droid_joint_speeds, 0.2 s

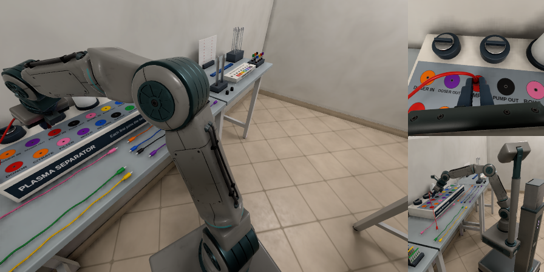R joints -7 20 36 84 -19 39 13, 593 363 130, 52 38 -77, 58 -82 -2, 11. Torso joints 285. Base. Camera -5 110 451, 64 -35 -69, -49 -87 0

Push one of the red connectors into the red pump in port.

[0.00, -0.01, 0.00, 0.01, 0.00, 0.00, 0.00, 1.00, 0.000, 0.000, 0.000, 0.00]
